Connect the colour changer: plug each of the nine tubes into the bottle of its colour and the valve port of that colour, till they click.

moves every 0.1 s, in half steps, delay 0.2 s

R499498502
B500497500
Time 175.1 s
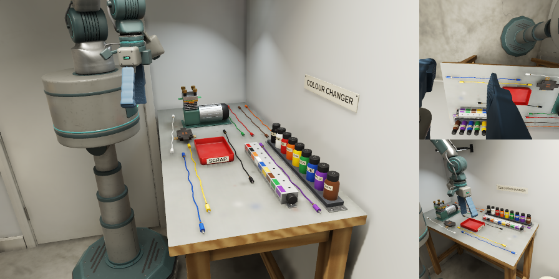C522 R446550454500600500507500600090e413412505

B500490500
R497496501 B499480500
R496498499 B499470500
B499460500
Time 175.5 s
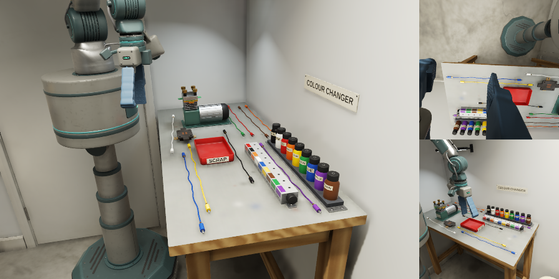C522 R446549452500600500507500600090e413412504

B499452500
B498445501
B498439501
B498434500
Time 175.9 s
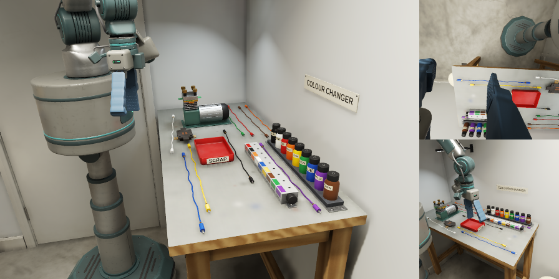C522 R444550435500600500507500600090e411412489

B498431500
B497430500
B498431500
B498433500
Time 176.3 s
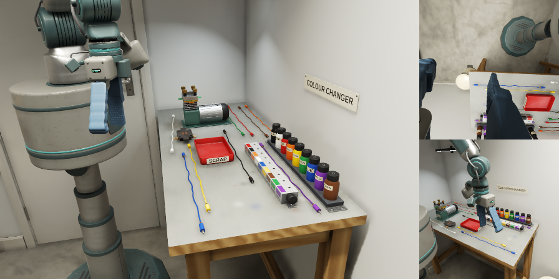C522 R442550407500600500507500600090e409412462

B498436500
B498441501
B498447500
B499455500
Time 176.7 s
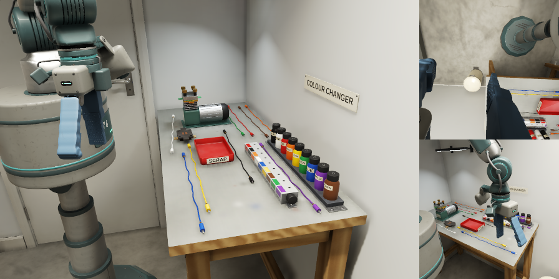C522 R439550377500600500506500600090e406411429

B499464500
B499473500
B499483500
hold
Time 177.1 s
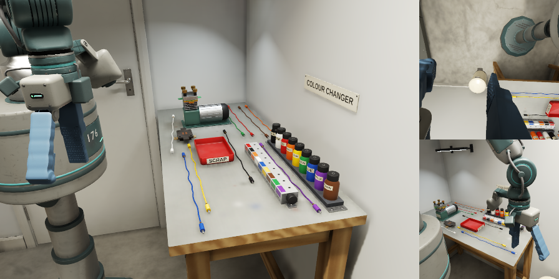C522 R438550363500600500506500600090e405411416

hold
hold
hold
hold
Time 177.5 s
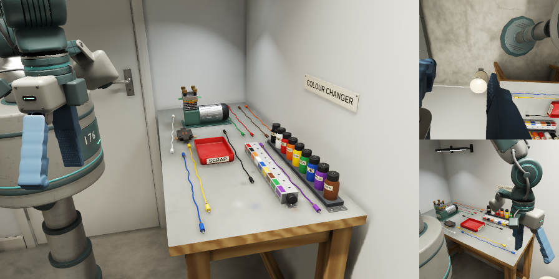C522 R438549361500600500506500600090e404411411

hold
R499496504
hold
Re499506504
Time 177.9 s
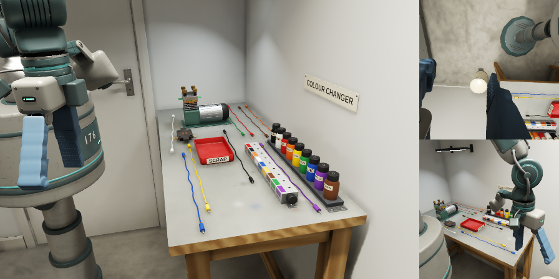C522 R438550360500600500506500600090e404412411

hold
Re495510507
Re495510509
Re494514511
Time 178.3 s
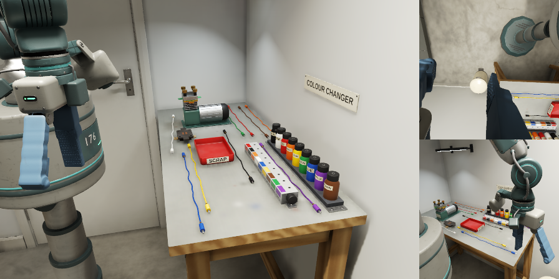C522 R438549360500600500506500600090e404412412

Re492514510
Re492516510
Re491516512
R497496501e491518514
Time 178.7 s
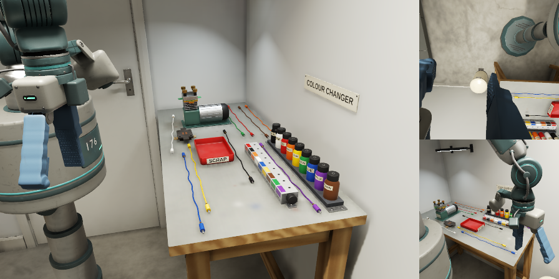C522 R438549360500600500506500600090e402414414

Re490520516
Re490524516
Re489526517
Re489526517
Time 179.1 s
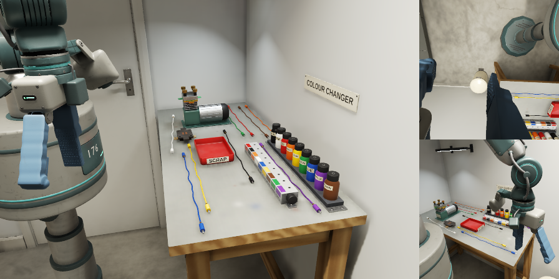C522 R438549360500600500506500600090e400418417

Re489528517
Re487530519
Re487534519
Re487534519
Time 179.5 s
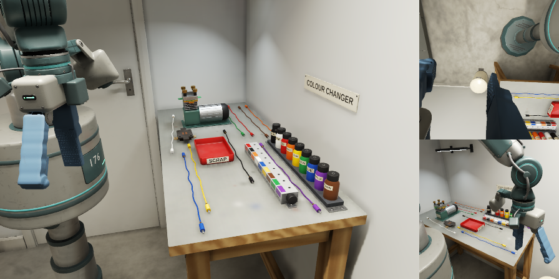C522 R438549360500600500506500600090e398423421

Re487534519
Re489536517
Re489536517
Re490536516
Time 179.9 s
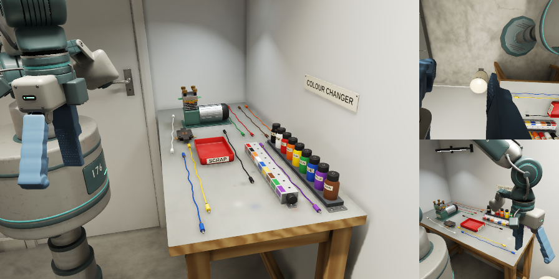C522 R438549360500600500507500600090e395430425

Re490536516
Re490538516
Re491540514
Re491540514
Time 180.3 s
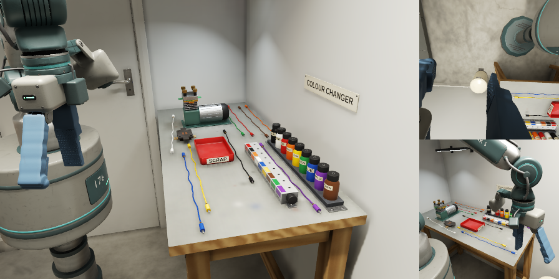C522 R438549360500600500507500600090e392437429

Re491540514
Re491540512
Re491540512
Re494540511
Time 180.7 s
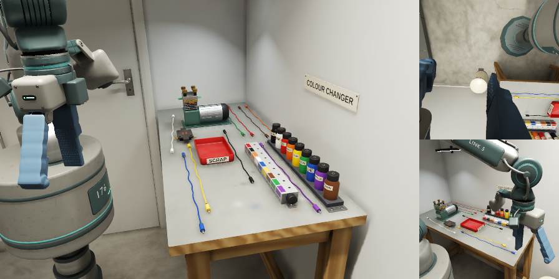C522 R438549360500600500507500600090e389447433

Re495540509
Re495540509
Re495540509
Re495540507
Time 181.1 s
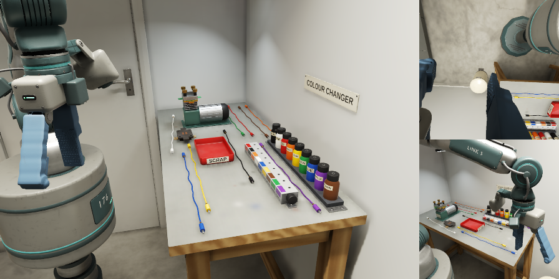C522 R438549360500600500507500600090e388454435

Re495540507
Re496542505
Re496542505
Re496542505
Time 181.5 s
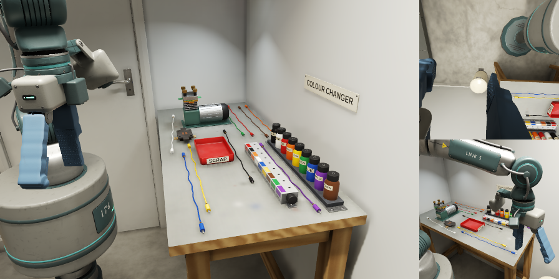C522 R438549360500600500507500600090e387462437

Re499542504
Re499542504
Re499542502
Re499542502
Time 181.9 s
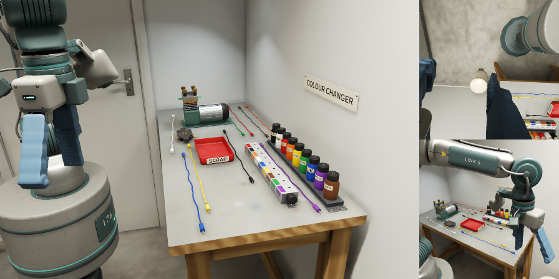C522 R438549360500600500507500600090e386470439

Re500538500
Re500532500
R499500504e501528498
Re501526498
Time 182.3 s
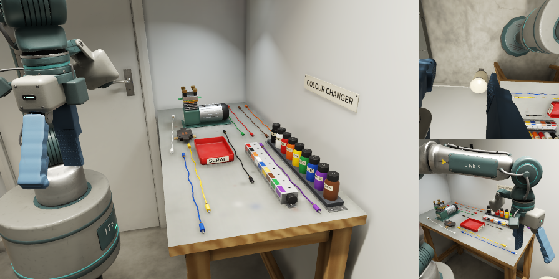C522 R438549360500600500507500600090e385480439

Re501524498
Re501520498
Re501518498
hold
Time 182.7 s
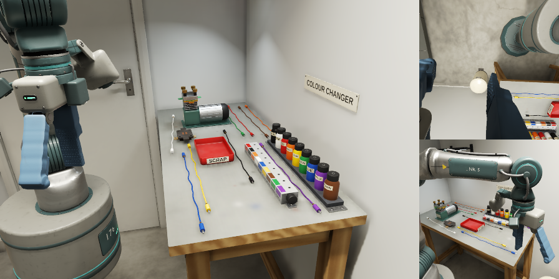C522 R438549360500600500507500600090e385484439

Re501512496
hold
hold
hold
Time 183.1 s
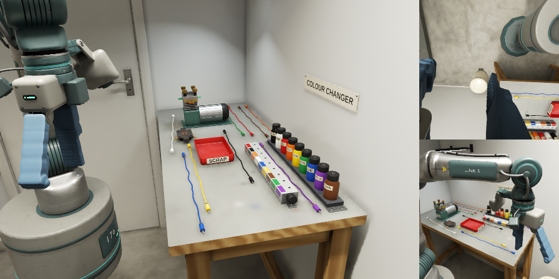C522 R438549360500600500507500600090e385487439

hold
hold
R514504509503510497500
R534512519506520496460
R564526534506532494460
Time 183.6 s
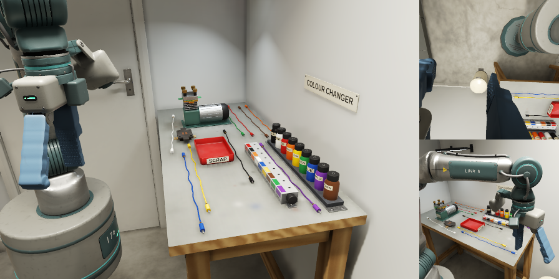C522 R438549360500600500507500600090e385487439

R589538547509540493460
R605544555510540491500
R608544554508534490460
R608542554508530490480
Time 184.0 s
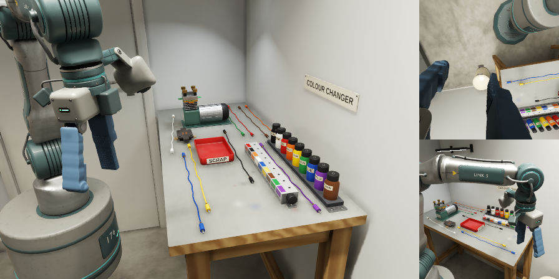C522 R456557369505600506534493594049e391489437

R607544556507528492500
R608544554507526492500
R608544554505524491500
R606544553505524491500
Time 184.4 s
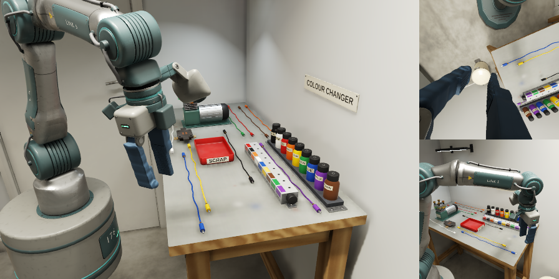C522 R476566378510599508550487586029e397490435

R608546554505522493500
R608546554505522493500
R609546552505522493500
R607546552505524491500
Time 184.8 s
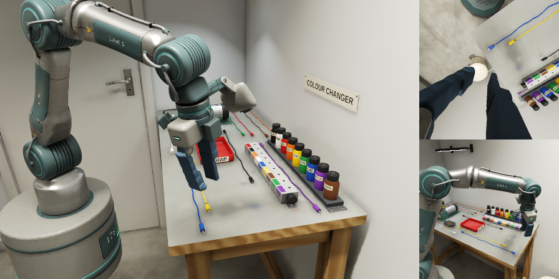C522 R498575389516598510563482576029e408494434

R607546552505524491500
R606546553505524491500
R607548552505524493500
R607550552505526491500
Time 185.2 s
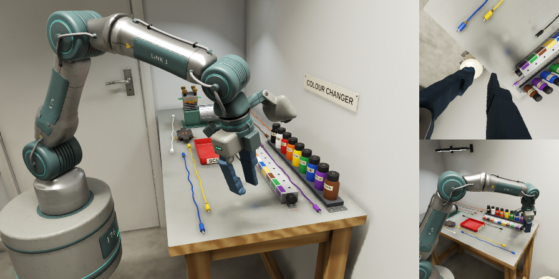C522 R521586399521597510574477563029e422500433

R607550550507526492500
R607550550508530490500
R606554549508534490500
R597556544509540488500
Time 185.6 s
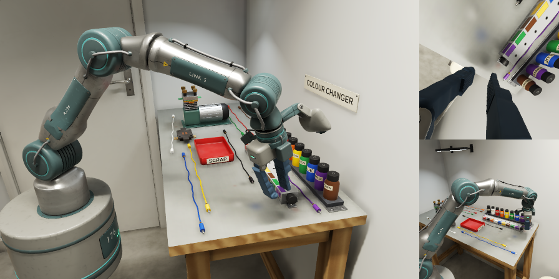C522 R543596409527596510584472547029e437510434

R584552537509540488500
R559540524505530491500
R532524512502516494500
R511510504
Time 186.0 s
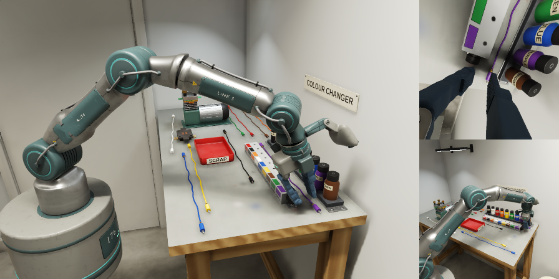C522 R562608417535593508591464521029e449522436

hold
hold
hold
hold
hold
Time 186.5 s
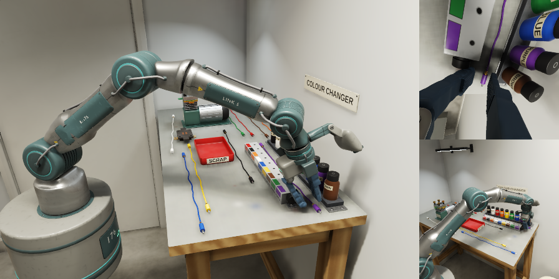C522 R565611418537593507591463517029e452525437

R497494501
R496494501
hold
hold
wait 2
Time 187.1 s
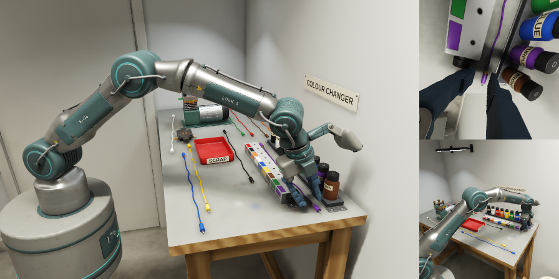C522 R565610418537593507591463517029e452524437

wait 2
R511510506500498500491
R520524509
R516522508
R505506504
hold
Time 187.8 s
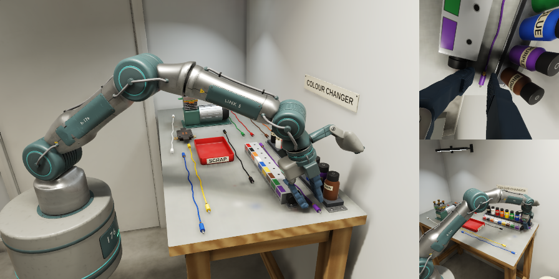C522 R567613419537593507591463518029e454527437

hold
hold
R497498501
hold
hold
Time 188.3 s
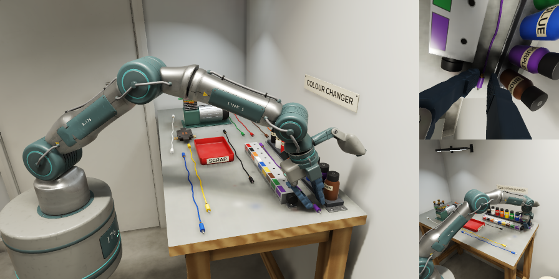C522 R568614419537593507591463518020e455528437

hold
R497500501
R497504501
R497508501
R497508501
R497510501
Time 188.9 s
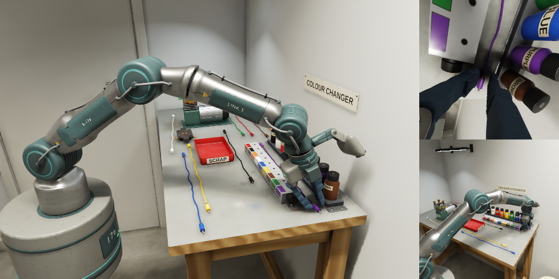C522 R568615419537593507591463518020e455528437

R497510501
R497510501
R499498502
R499496502
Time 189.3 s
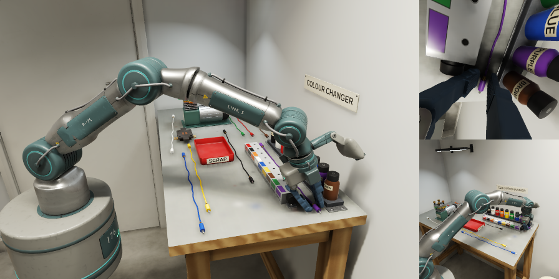C522 R568617419537593507591463518020e455529437

hold
hold
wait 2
R498508499501500498493
R496516499501500498490
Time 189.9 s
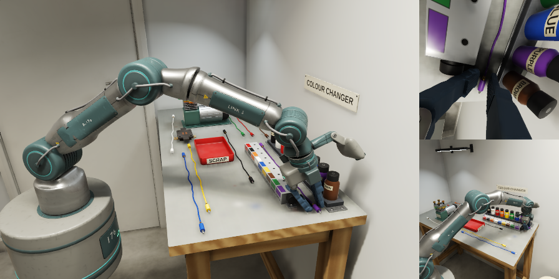C522 R568616419537593507591463518020e455529437

R499520497
R502514501
R500512500500500500489
R500514500
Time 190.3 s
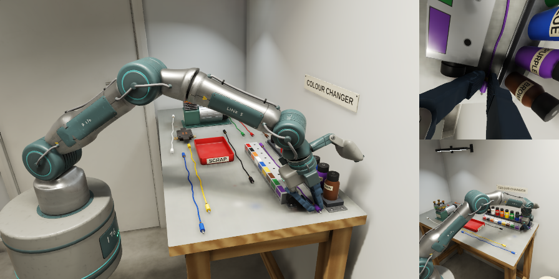C522 R567618419537592507591462518010e455529437

hold
hold
hold
hold
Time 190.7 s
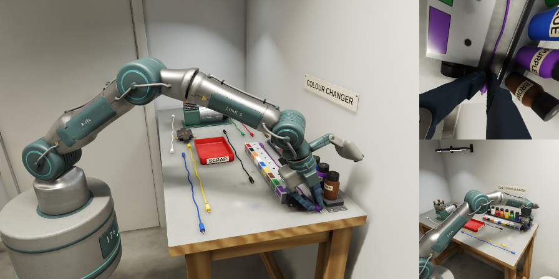C522 R567618419538592507590461518008e455529437

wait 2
R494488500
R484460498504500501500
R464416500516506497500
R442388502528512493500
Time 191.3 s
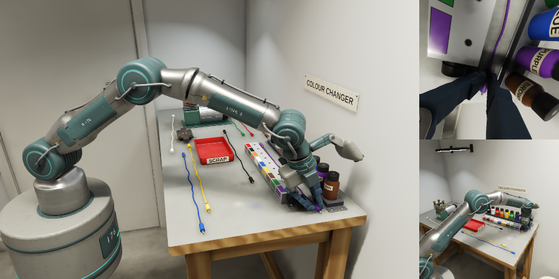C522 R567617419537593507591462518008e455529437

R427382503536514494500
R423390502538512495500
R423394502536512496500
R419394500534512495500
